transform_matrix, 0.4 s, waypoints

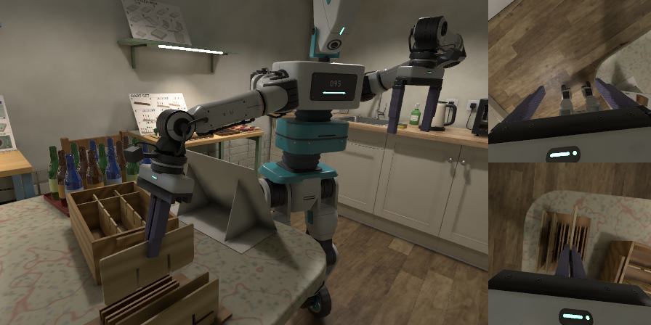R 455 -684 905, 11 -24 -96, -92 -40 0, 4. L 439 37 1129, 0 0 -100, 0 -100 0, 128. Base. Camera 994 -726 1250, -87 39 -28, 40 92 4
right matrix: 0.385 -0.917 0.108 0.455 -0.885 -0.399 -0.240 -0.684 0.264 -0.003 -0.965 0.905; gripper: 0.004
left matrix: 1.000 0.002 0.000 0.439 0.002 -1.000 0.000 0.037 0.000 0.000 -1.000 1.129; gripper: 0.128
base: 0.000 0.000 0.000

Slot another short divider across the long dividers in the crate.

right matrix: 0.336 -0.937 0.095 0.319 -0.905 -0.349 -0.243 -0.708 0.261 -0.004 -0.965 0.955; gripper: 0.000
left matrix: 1.000 0.002 0.001 0.439 0.002 -1.000 -0.001 0.037 0.001 0.001 -1.000 1.129
